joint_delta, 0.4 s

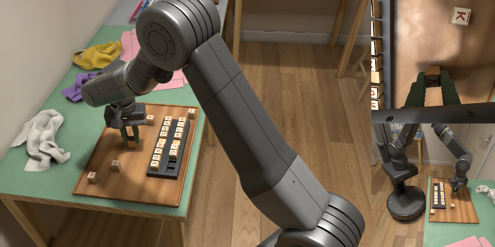R joints -17 50 74 0 57 -130, 624 107 847, 0 0 -100, 54 84 0, 21. Torso joints 415. Base. Camera -50 338 1552, 61 -39 -69, -58 -82 -5

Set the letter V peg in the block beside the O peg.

R501457516500528684479 B500500500
